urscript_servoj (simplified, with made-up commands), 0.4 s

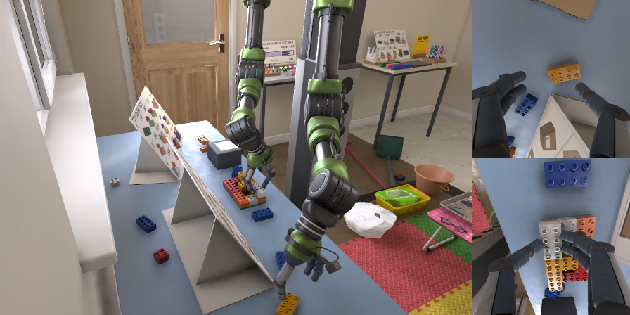R joints -58 21 61 34 -103 59, 280 204 57, 1 0 -100, 100 -1 1, 26, tips 0 -21 144, 12 22 146, -12 22 146. L joints 56 11 77 31 -62 127, 398 607 69, -1 -2 -100, 98 21 -1, 77, tips 0 47 145, 12 -47 146, -12 -47 147. Torso joints 705. Base. Camera 740 1000 660, -38 -80 -47, -91 42 1
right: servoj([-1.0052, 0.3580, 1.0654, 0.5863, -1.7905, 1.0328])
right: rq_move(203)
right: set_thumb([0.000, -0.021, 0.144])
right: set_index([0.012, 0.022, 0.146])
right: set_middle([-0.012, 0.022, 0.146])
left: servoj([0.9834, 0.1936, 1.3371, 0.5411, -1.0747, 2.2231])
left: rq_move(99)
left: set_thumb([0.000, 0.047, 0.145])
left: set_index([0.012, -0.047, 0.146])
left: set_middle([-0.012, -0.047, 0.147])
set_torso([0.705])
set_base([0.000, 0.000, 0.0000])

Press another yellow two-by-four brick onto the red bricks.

right: rq_move(233)
right: set_thumb([0.000, -0.003, 0.138])
right: set_index([0.012, 0.005, 0.140])
right: set_middle([-0.012, 0.005, 0.140])
left: servoj([0.9034, 0.2121, 1.2897, 0.3014, -0.8581, 2.6667])
set_base([0.000, 0.000, -0.0001])
